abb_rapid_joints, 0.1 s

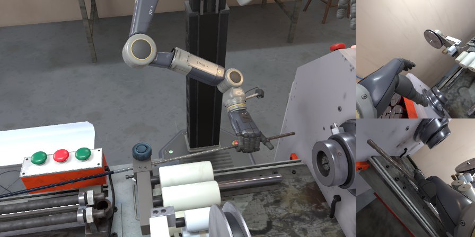R joints 16 43 -112 75 -20 -65 91, 494 6 824, 38 -13 -92, 90 27 33, 0, tips 60 100 76, 22 48 68, 5 49 63, -12 46 69, -29 54 85. L joints -39 88 48 86 -38 -96 -42, 610 118 1323, 28 -9 -96, -91 29 -30, 96, tips 15 12 123, 21 -106 124, 4 -106 125, -13 -107 122, -28 -104 102. Torso joints 691. Camera 1178 -285 1634, -73 9 -67, 14 99 -3
T_ROB_R: MoveAbsJ [16.1,43.4,-112.2,75.2,-20.0,-65.1,91.0], vmax, fine, tool0;
T_ROB_R: g_MoveTo 0.0;
T_ROB_R: Set_thumb [59.6,100.1,76.3];
T_ROB_R: Set_index [22.1,48.4,67.9];
T_ROB_R: Set_middle [4.6,49.4,63.1];
T_ROB_R: Set_ring [-12.0,46.2,68.7];
T_ROB_R: Set_little [-28.7,53.7,84.9];
T_ROB_L: MoveAbsJ [-38.6,88.4,48.4,86.4,-38.2,-96.0,-42.0], vmax, fine, tool0;
T_ROB_L: g_MoveTo 96.0;
T_ROB_L: Set_thumb [15.1,12.0,123.1];
T_ROB_L: Set_index [21.1,-105.6,124.2];
T_ROB_L: Set_middle [4.0,-106.2,125.3];
T_ROB_L: Set_ring [-12.5,-106.9,121.5];
T_ROB_L: Set_little [-28.1,-104.4,102.2];
Set_torso [690.9];

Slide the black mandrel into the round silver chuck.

T_ROB_R: MoveAbsJ [14.3,43.3,-111.6,74.5,-19.9,-67.6,89.6], vmax, fine, tool0;
T_ROB_R: Set_thumb [64.1,95.9,79.5];
T_ROB_R: Set_index [23.1,48.4,64.9];
T_ROB_R: Set_middle [4.6,50.4,59.1];
T_ROB_R: Set_ring [-12.1,46.3,66.1];
T_ROB_R: Set_little [-29.7,51.7,82.9];
T_ROB_L: MoveAbsJ [-38.6,88.3,48.4,86.5,-38.1,-96.0,-42.0], vmax, fine, tool0;
